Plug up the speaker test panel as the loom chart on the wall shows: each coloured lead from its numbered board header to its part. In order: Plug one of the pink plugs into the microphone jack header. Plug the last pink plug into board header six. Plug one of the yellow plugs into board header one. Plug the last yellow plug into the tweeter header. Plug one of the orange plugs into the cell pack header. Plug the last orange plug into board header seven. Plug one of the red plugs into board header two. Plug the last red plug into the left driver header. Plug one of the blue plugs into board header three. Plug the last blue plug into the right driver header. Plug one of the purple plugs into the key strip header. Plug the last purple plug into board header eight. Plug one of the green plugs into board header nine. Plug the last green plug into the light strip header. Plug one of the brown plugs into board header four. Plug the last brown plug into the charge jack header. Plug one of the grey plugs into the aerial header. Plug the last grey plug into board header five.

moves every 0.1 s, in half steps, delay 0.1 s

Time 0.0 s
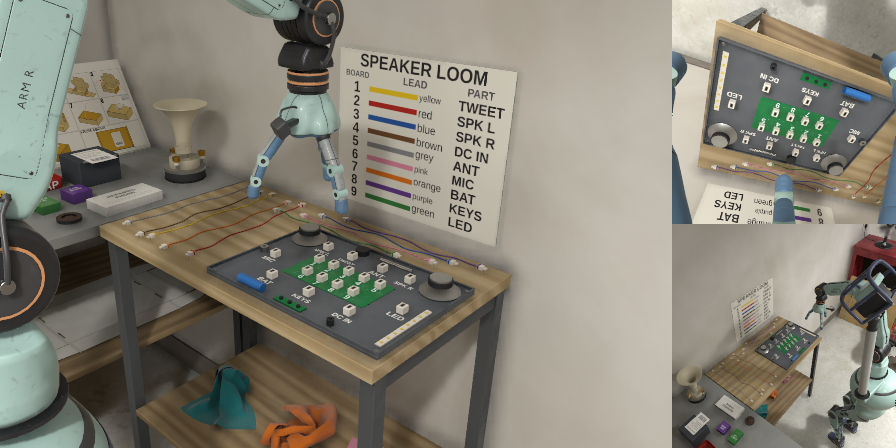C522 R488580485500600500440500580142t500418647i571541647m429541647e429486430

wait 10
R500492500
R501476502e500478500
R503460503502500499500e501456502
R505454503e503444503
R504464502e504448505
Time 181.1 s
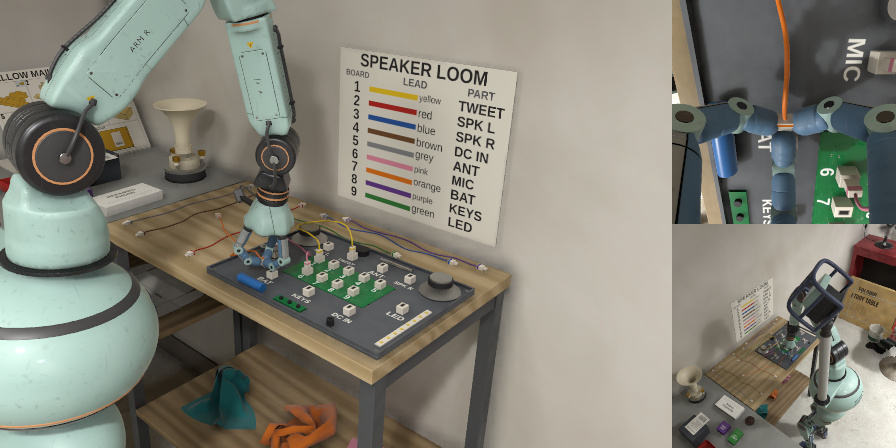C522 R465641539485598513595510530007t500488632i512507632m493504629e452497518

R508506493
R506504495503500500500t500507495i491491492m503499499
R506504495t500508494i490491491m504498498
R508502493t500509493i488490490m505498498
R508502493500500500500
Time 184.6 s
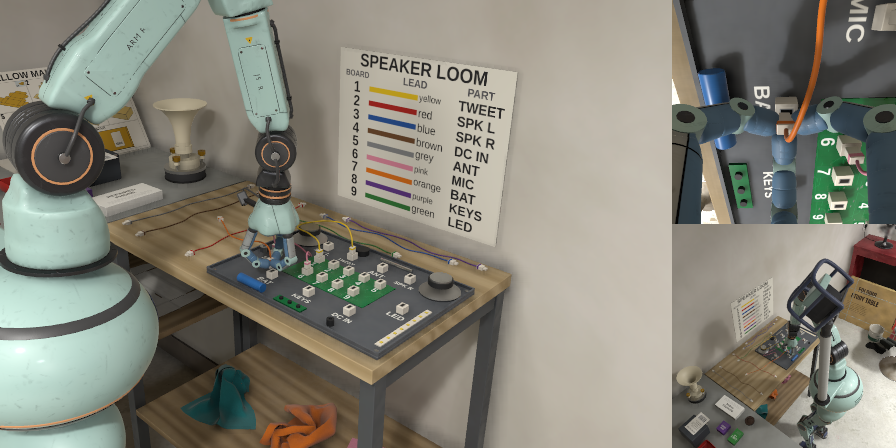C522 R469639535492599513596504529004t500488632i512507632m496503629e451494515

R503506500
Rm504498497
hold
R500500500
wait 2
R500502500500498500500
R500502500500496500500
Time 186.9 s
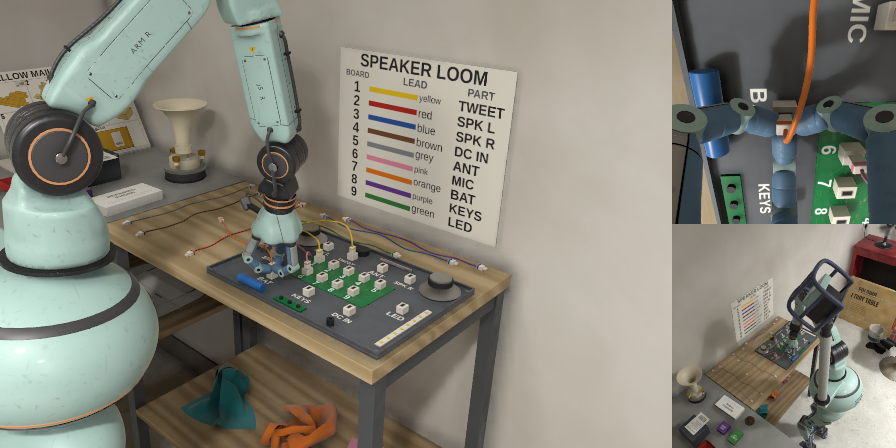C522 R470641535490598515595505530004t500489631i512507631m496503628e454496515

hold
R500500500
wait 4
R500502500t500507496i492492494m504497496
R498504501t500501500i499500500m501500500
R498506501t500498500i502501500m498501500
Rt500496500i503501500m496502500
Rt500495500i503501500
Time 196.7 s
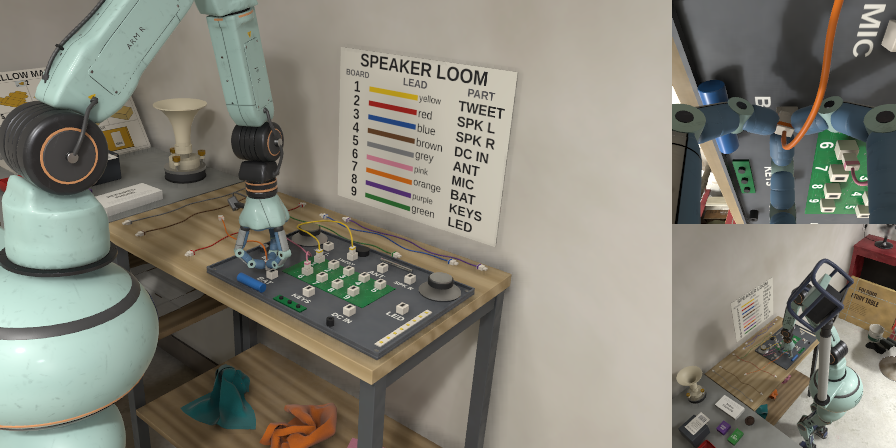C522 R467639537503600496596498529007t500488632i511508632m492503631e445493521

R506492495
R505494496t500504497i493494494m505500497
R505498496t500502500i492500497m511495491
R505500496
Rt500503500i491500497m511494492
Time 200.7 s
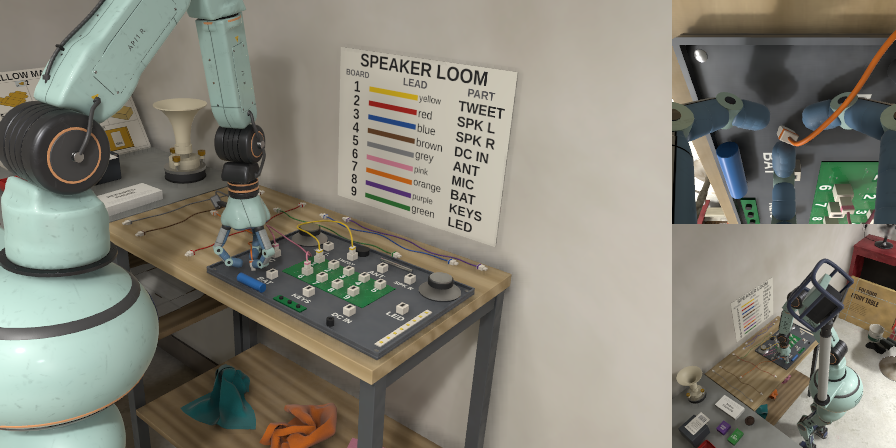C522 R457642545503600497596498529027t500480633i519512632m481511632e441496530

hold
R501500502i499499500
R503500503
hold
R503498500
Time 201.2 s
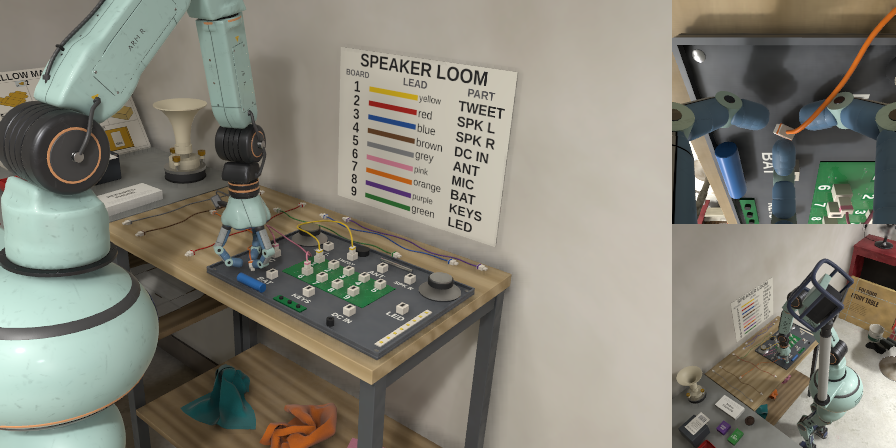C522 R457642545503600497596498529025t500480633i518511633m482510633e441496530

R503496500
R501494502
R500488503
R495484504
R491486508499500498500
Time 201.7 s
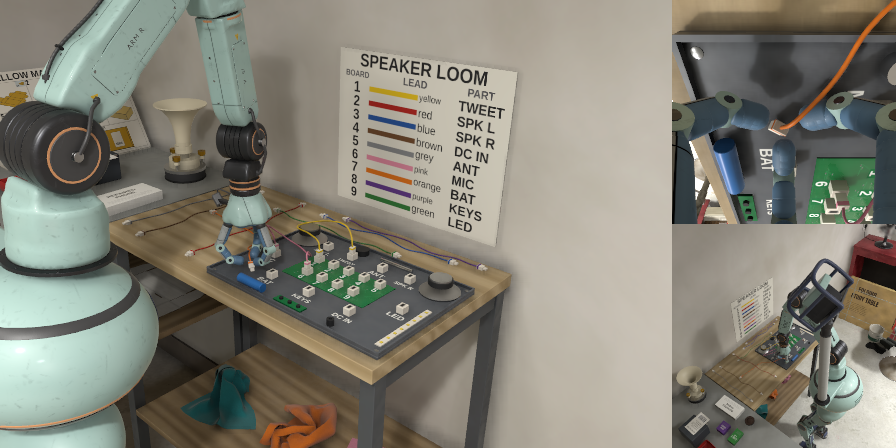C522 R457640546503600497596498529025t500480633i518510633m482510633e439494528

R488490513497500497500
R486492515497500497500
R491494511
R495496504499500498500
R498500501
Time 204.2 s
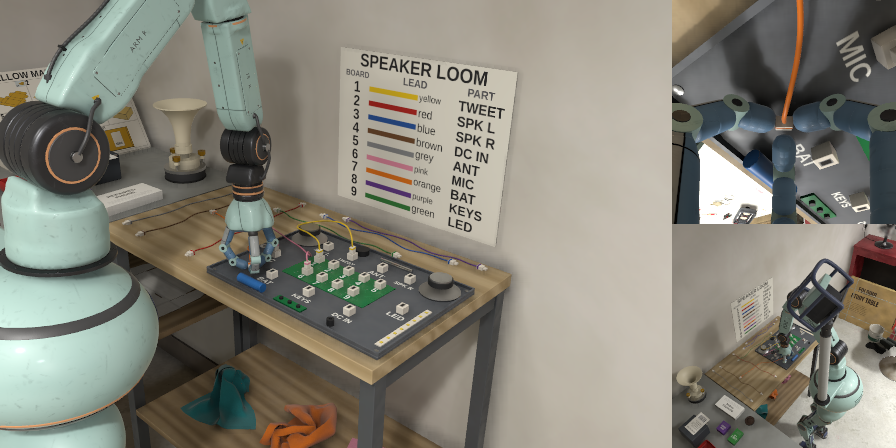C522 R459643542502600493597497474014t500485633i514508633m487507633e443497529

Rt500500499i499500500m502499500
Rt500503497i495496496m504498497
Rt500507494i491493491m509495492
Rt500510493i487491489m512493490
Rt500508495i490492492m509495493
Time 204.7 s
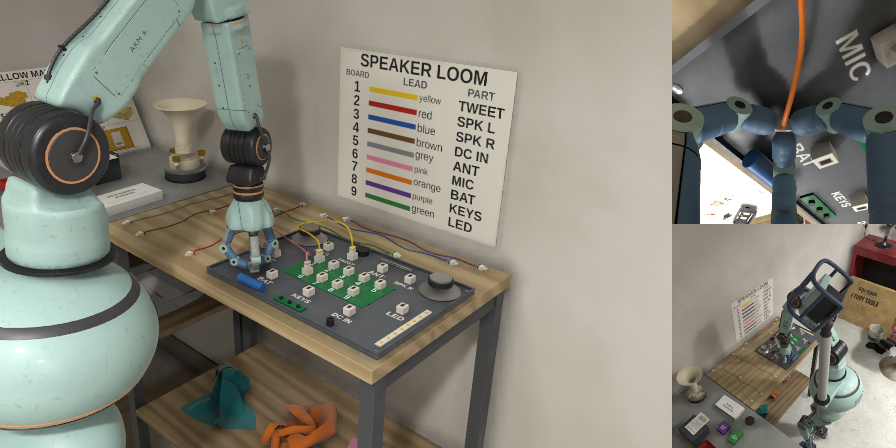C522 R459643542502600493597497474008t500487631i511507631m491505631e443497529

Rt500505497i493494495m505496495
R500492500
R500474500m505496496
R502458499503492500500
R507458496511474504500
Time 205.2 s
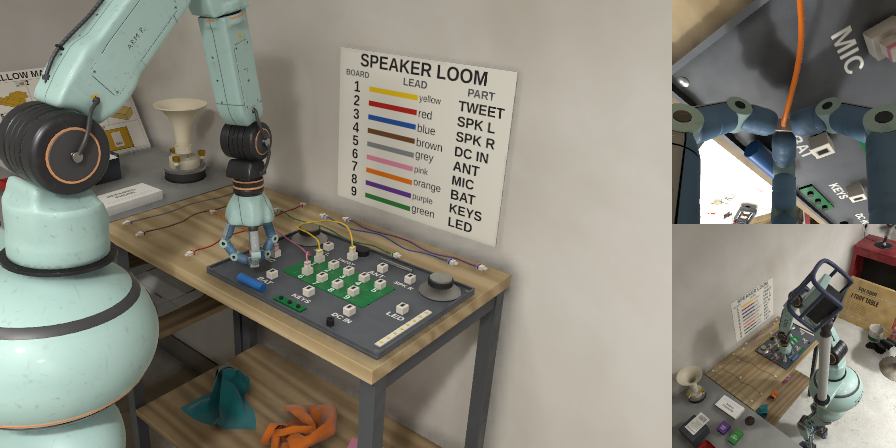C522 R459638542502600494597497477008t500487631i511507631m491505631e440493526

R512462492517458507500
R519468489518454508500t500507496i492493494m506496494
R524474487518452511500t500508495i491492493m508495493
R525476489516454512500t500509495i490491492m509494492
R525480489514462509500
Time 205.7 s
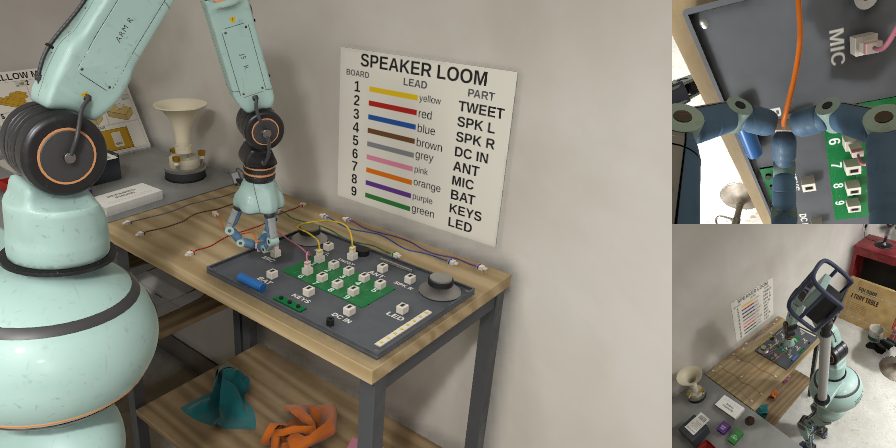C522 R463629540492599509598506517008t500487631i511507631m492505631e441487515

R521488490508474506500
R512496495504488505500
R504498499501496502500t500506496i493493494m505496495
R500500500t500505497i494494495m504496496
hold
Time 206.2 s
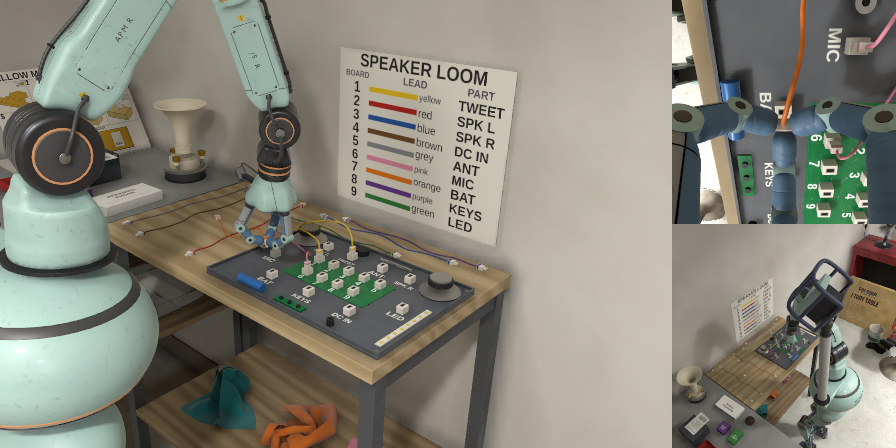C522 R466628539488598512595508529008t500487631i511507631m492505631e443487512

hold
R497516503497500497500
R495532504495500494500
R494542505492500494500
R493544504492500494500
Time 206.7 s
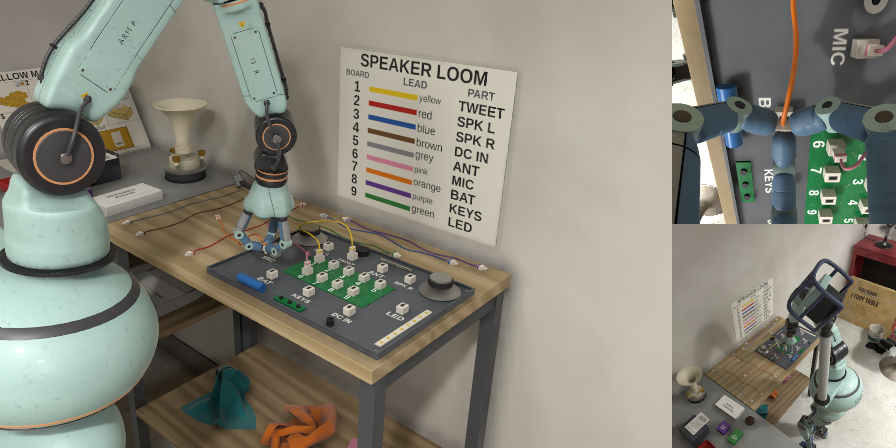C522 R465634539491599508595506529008t500487632i511507631m492505631e445491516

R497540503495500494500
R500530500496500495500
R503516497497500497500
R505506493
R508502493i494493496
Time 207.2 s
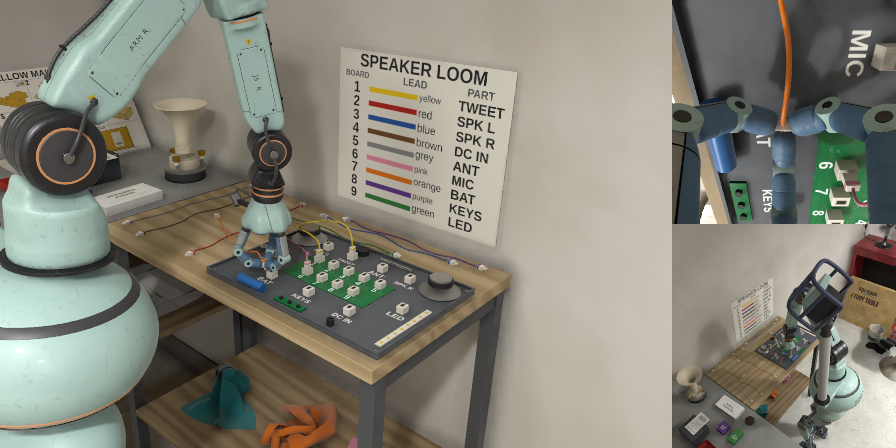C522 R466641539494600505596504529008t500487632i511507631m492505631e448495521

R506500495
R506500495499500498500
R506500495t500507496i493493494m505496495
R506500495496500495500t500508495i491493493m506495494
R505500493495500494500t500509494i490491491m504497497
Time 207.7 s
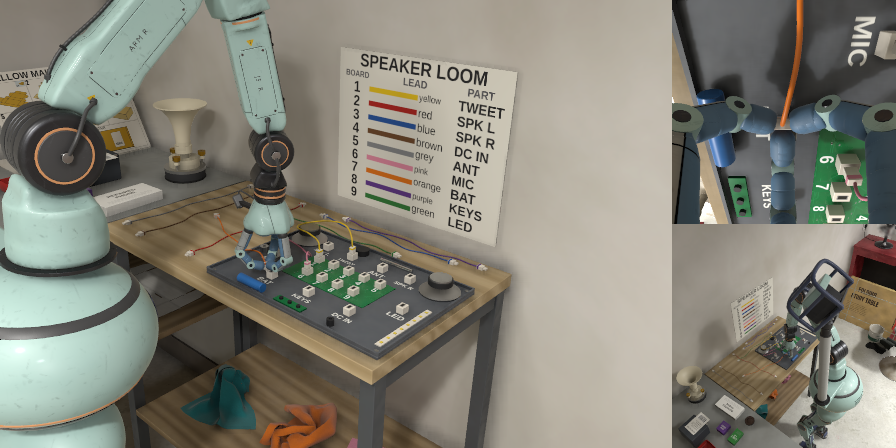C522 R467641538496600503596503529006t500486632i512506632m494502628e448495520

R505500493492500491500t500510493i488491490m503498499
R506498495491500489500m502499500
R505500496492500491500i488491490
R506500498493500492500
hold
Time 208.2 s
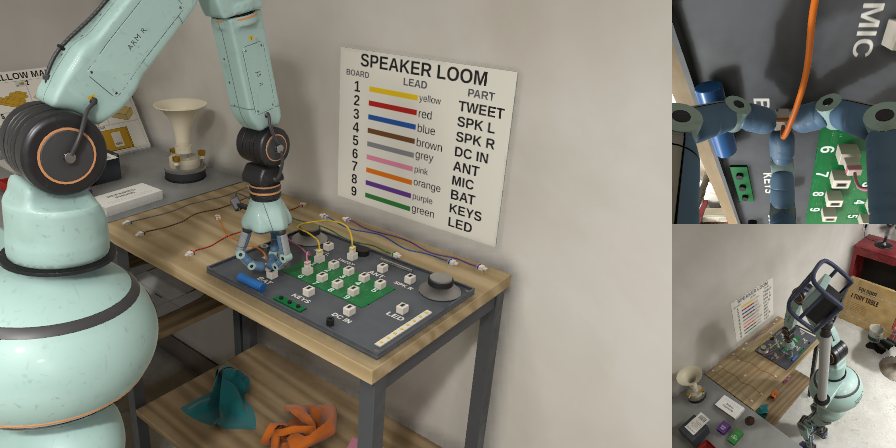C522 R468640537503600497596498529007t500486633i513506632m494502629e446495523

hold
hold
hold
Rt500511492i488490489m502499499
hold
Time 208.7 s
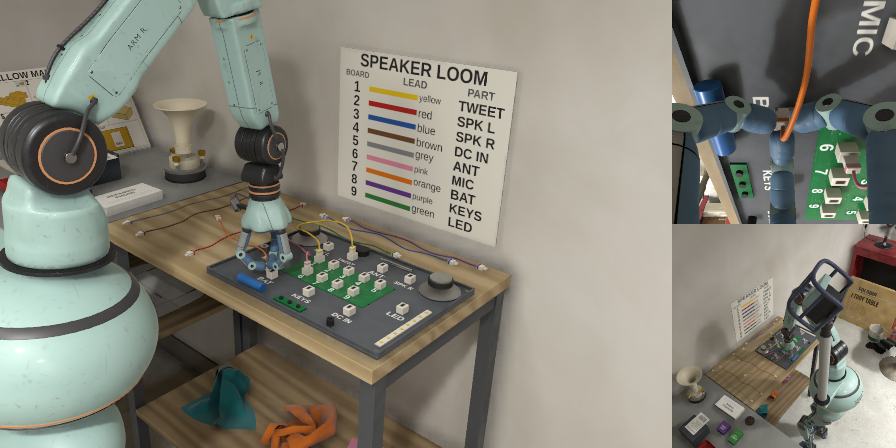C522 R468640537504600496596497529007t500486632i513505632m494502629e446495523

hold
hold
Rm501500500
hold
hold
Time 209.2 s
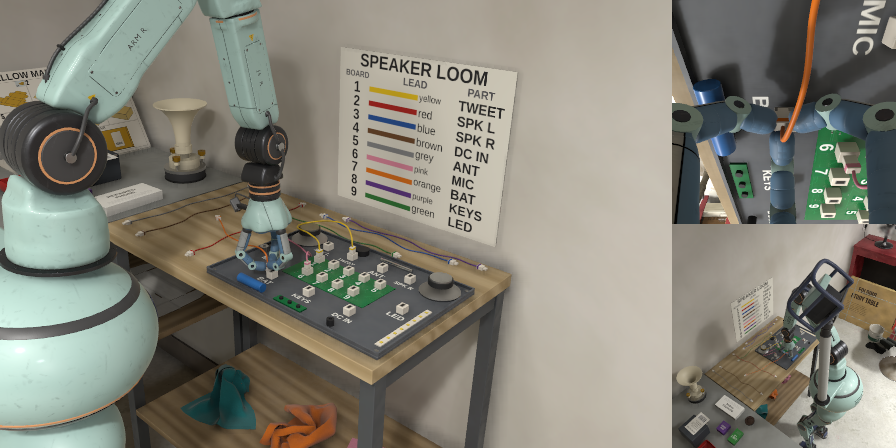C522 R468640537504600496596497529007t500486632i513505632m494502629e446495523

hold
R502500499
R500496503
R500494503t500511492i488489489m500501501
R500492500501500502500t500512491i488488488
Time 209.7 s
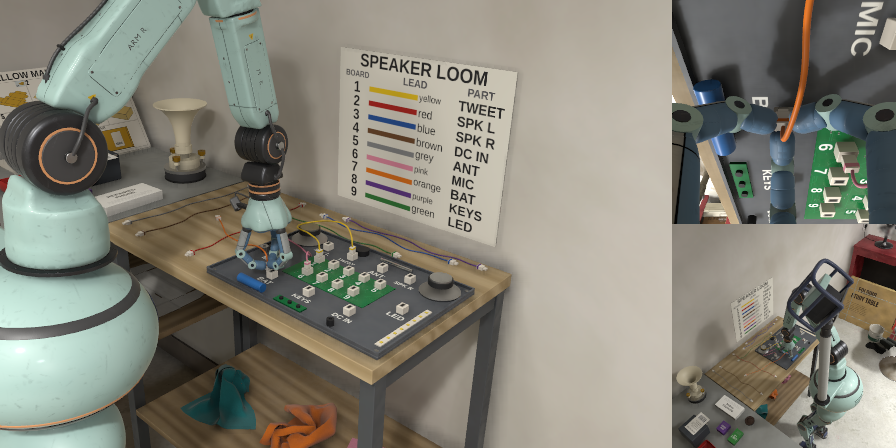C522 R468639537504600496596497529007t500486632i513506632m494502629e445494523

R500488497504500505500
R503486495507500508500
R506490495t500508493i490490490m498501501
R508492493t500507495i492492493m497501502
R506496495i492491493
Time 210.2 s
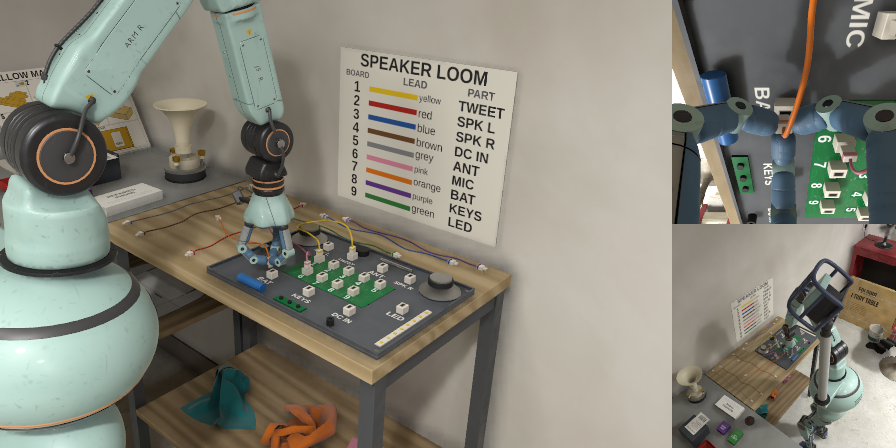C522 R469637536500600500596500529007t500487631i512506631m492504631e445492519

R505500496i491492493m505498495
R503500497
hold
Ri492491493m501499499
hold
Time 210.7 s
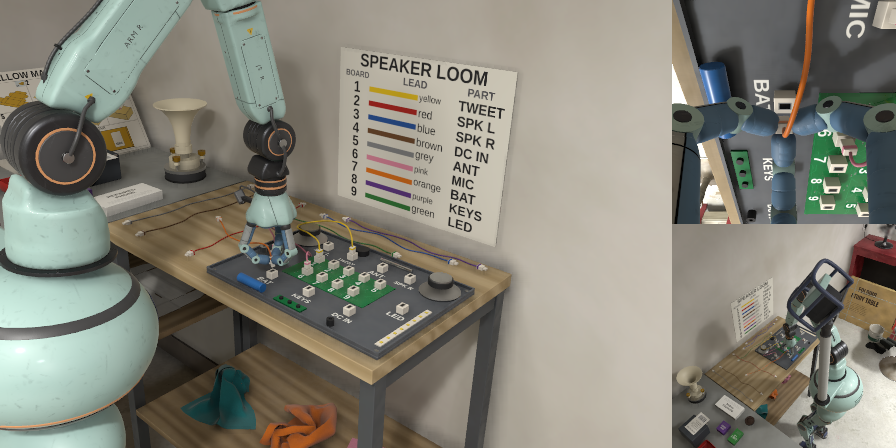C522 R469636535500600500596500529007t500487631i512507631m493504630e446492519

R500500500501500502500t500509494i490489491m504498497
R502502499508500509500i489488489m506497495
R502502499513500518500t500510493i488488489
R502504499516502521500m506496495
R500506500517502520500i487488488
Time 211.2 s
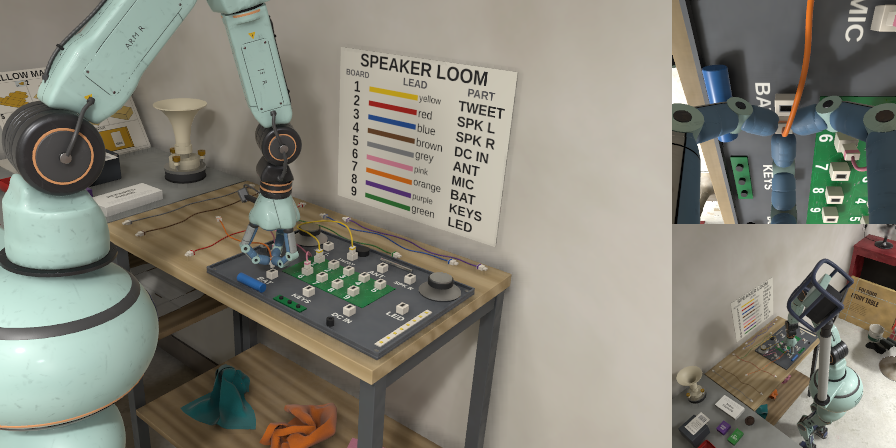C522 R469637535489599508595508528007t500487631i512507631m493504629e450494516

R500508500516502518500t501511492i486487487m507495494
R502508499516502518500t501512492m508495494
R503508500510500512500i486487486
R500506500t501512491i485487486m508495493
hold
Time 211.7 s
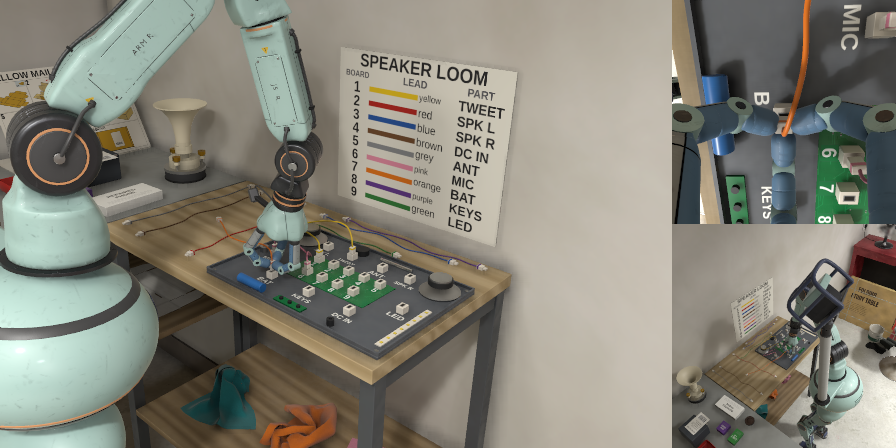C522 R469639536477596518594517529007t500487631i512506631m493504629e456498513

R499502498t501513490i484487485m508495493
hold
hold
R501500502501500502500
R501500502504500505500
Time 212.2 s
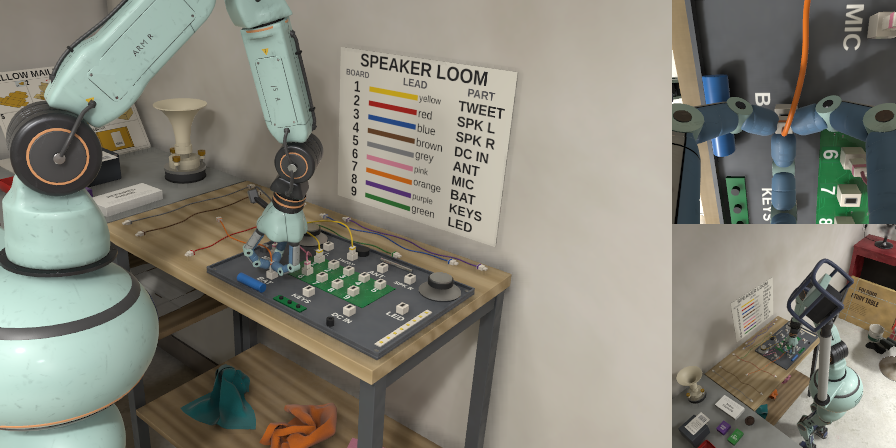C522 R469639536477596518594517529007t500487631i512506631m493504629e456498513

R501502502
R500504500
R500504500
hold
hold
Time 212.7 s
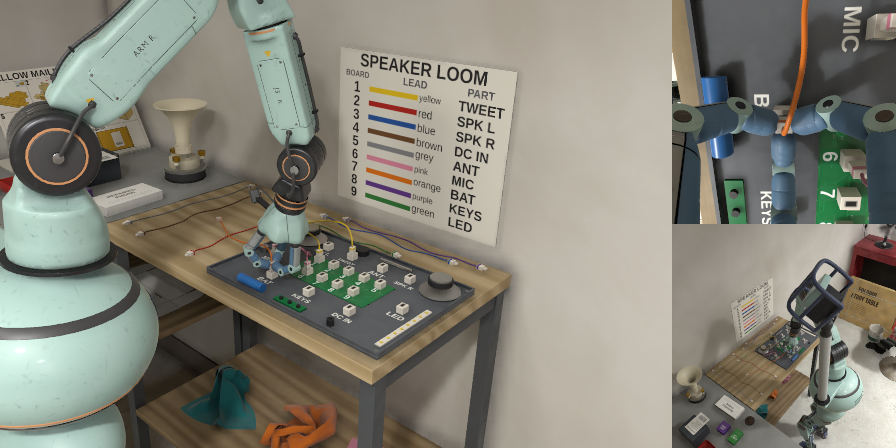C522 R469639536475595520594518529007t500487631i512506631m493504629e457498513

R500506500
R500508500
R500510500t501512491m507495495
R502512499
R502512499
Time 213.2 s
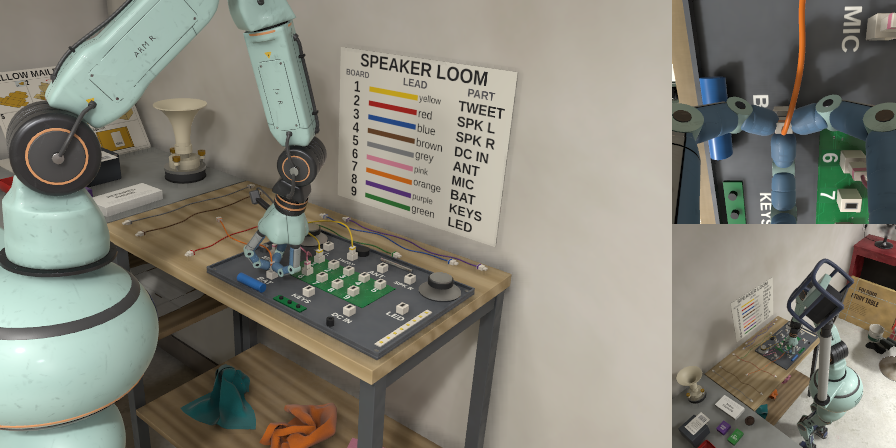C522 R469640536475595520594518529007t500487631i512506631m493503628e458499513

R500512497
R500512497
R500510500t501514490i484488486m506495496
R500508500t501513491
hold
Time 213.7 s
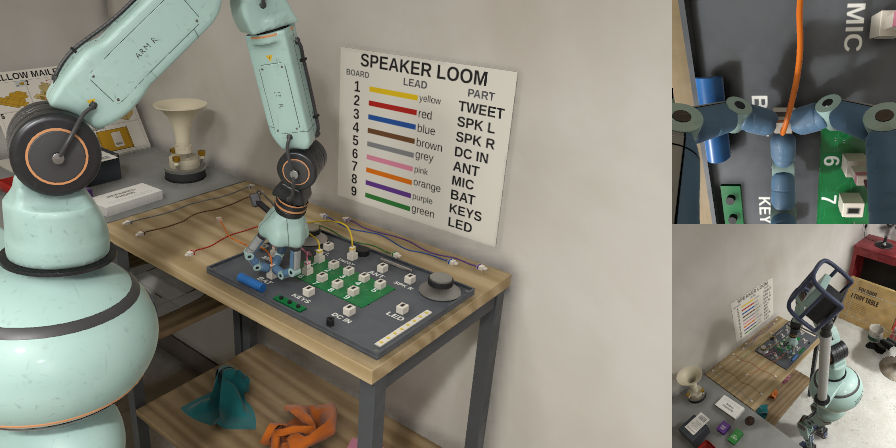C522 R469641536475595520594518529007t500486631i512506631m493503628e458500513

R500510497
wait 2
R500506500t500507496i491493494m503497499
R500502500t500499500i499500500m501500500
R500500500t500498500i502501500m498501500
Rt500496500i504502500m496502500
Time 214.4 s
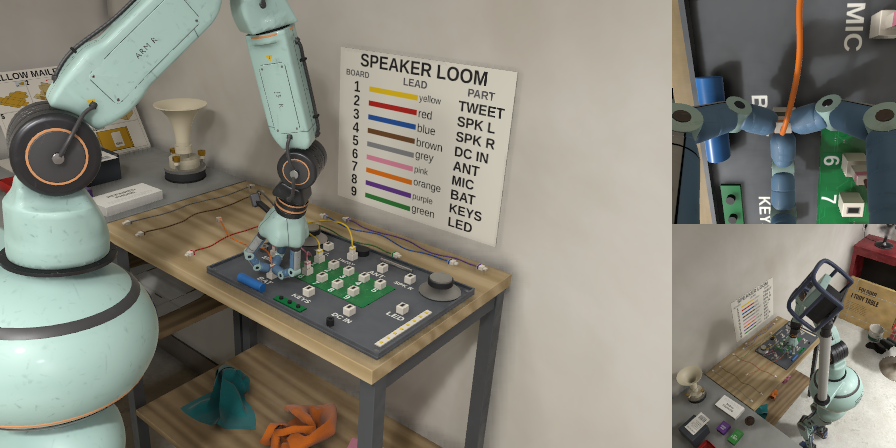C522 R469641536475595520594518529008t500486632i513506631m494503629e458500513

R500498500t500494500i505503500m492505501
R500492500t500494501i506504501m492505503
R500482500t500497501i502502501m493504503
R500474500m496503503
R500464500500496500500m497502502
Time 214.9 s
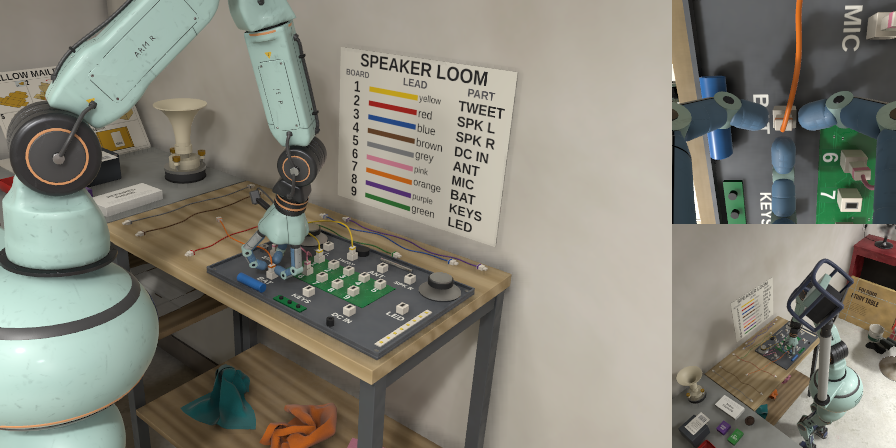C522 R469638536476595520594518529024t500479633i518510632m484508631e456497512

R500454503500488500500
R493444514497470497500
R487438530495452494500
R478448548496442493500
R472464559496438493500
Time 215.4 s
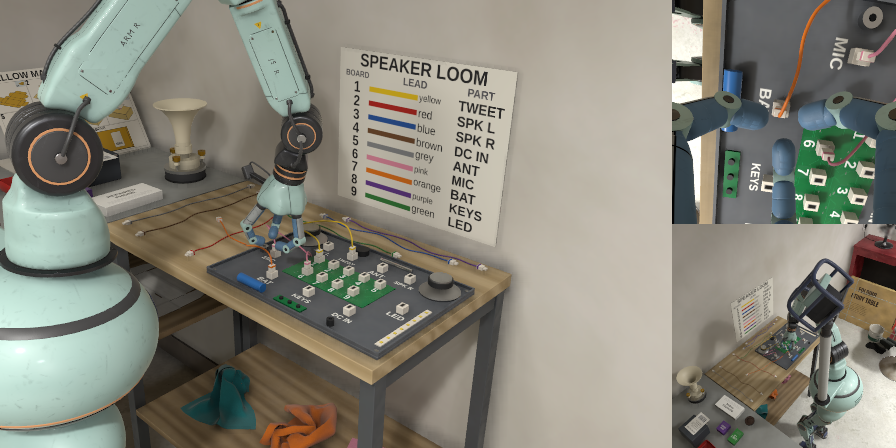C522 R467624540475596511583516554025t500479633i518510632m482510632e444488513

R468476567498436491500
R464486571498434491500
R464492571499436490500
R464496571502436490500
R464498571503434492500
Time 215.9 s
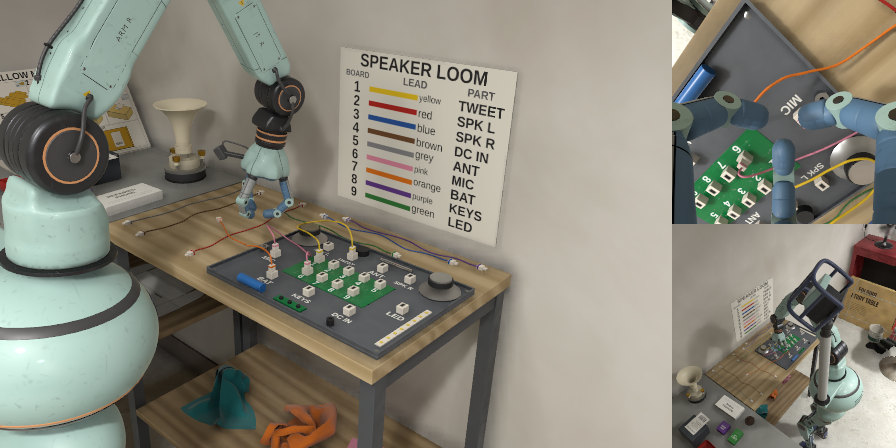C522 R458619558482598495538511592025t500479633i518510632m482510632e434488523

R464498571503434492500
R464498571506436492500
R464496571508436493500
R464498568508438493500
R464500568509438495500
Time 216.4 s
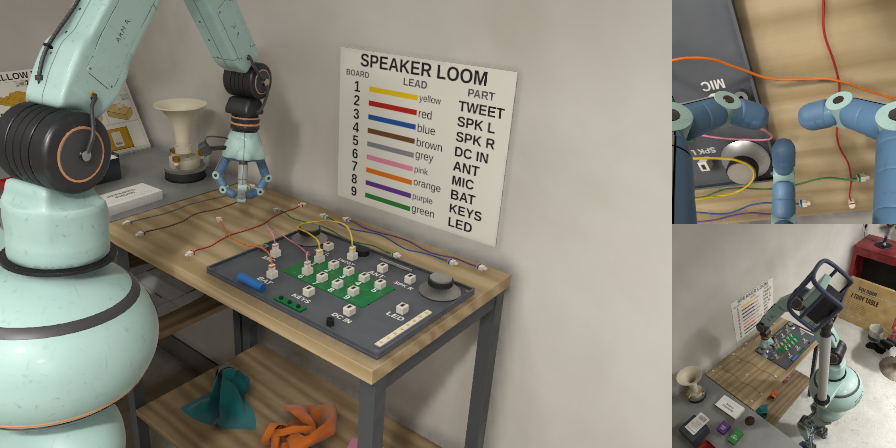C522 R449618578494600492477506597025t500479633i518510632m482510632e426491533

R464502568509436495500
R465506567509434495500
R465516567509436498500
R469524564510436499500
R473536558511436501500
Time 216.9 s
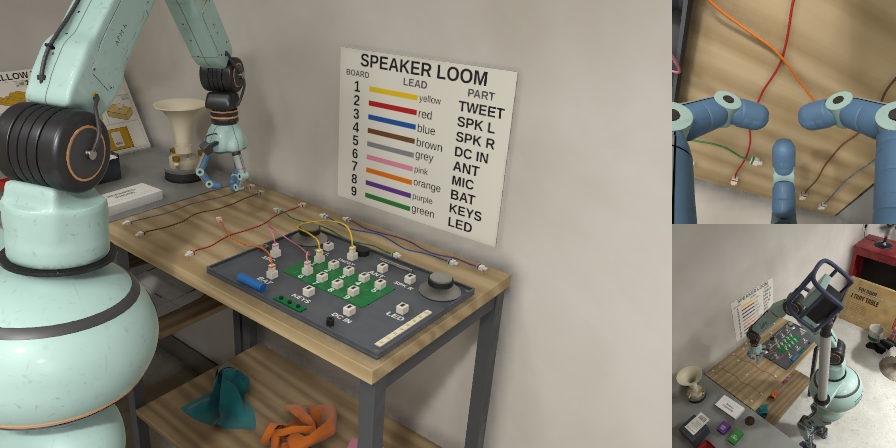C522 R439621596501600498425502566025t500479633i518510632m482510632e421496541

R475550551511436501500
R480560538510444502500
R485562529508452503500
R492554518506470500500
R496540511503486500500
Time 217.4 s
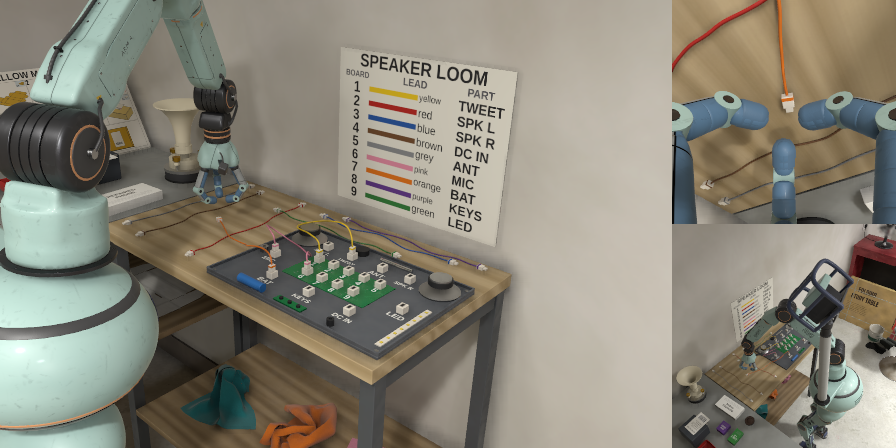C522 R433635608498600506402497519025t500479633i518510632m482510632e422507551

R497522505
hold
hold
hold
R499506498503498500500
